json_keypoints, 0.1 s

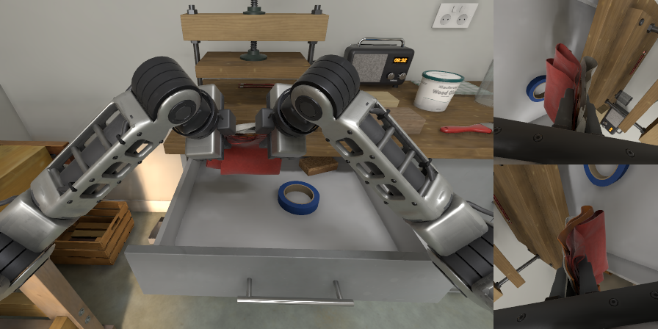R 550 -36 238, 68 25 -69, -71 -1 -71, 10. L 547 44 237, 69 -23 -68, 70 1 71, 10. Base. Head 0 35. Camera 128 0 472, 82 0 -57, 0 -100 0
{"right": {"points": [467.9, -66.7, 320.3, 560.3, -36.1, 248.6, 539.1, -36.5, 227.3]}, "left": {"points": [464.2, 71.4, 319.4, 557.7, 44.1, 247.8, 536.9, 43.7, 226.9]}, "base": [0.0, 0.0, 0.000], "head": [0.002, 0.611]}

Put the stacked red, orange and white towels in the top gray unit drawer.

{"right": {"points": [491.5, -68.3, 311.3, 581.8, -36.0, 238.0, 563.7, -36.7, 219.9]}, "left": {"points": [487.6, 71.4, 311.2, 579.2, 45.1, 237.1, 561.6, 44.6, 219.7]}, "base": [-0.3, 0.0, 0.000]}
